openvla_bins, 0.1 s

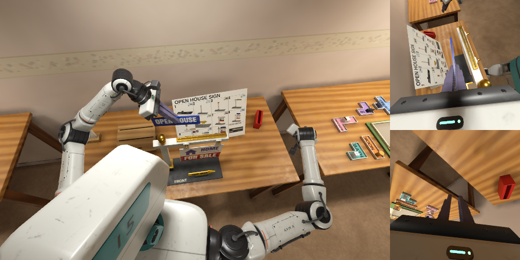R 554 34 978, 39 6 92, -71 -62 34, 21. L -79 -45 752, 58 42 70, 1 85 -52, 4. Base. Camera 1008, 2 -50 -87

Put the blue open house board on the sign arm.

128 128 128 128 128 128 43 145 129 115 129 123 126 0 128 128 128
